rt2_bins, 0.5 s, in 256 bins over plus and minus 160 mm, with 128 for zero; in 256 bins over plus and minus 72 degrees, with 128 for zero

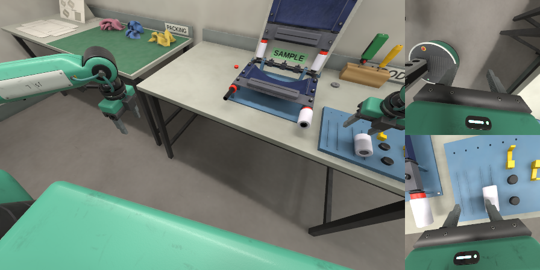R 599 -401 906, 33 -9 -94, -25 -97 0, 60. L 430 368 894, 0 0 -100, 100 -1 0, 72. Base. Head 15 51. Camera 128 20 1292, 61 16 -78, 26 -97 0

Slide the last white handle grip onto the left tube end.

0 120 87 114 128 128 128 115 128 128 128 128 128 128 88 128 128 128 128 128
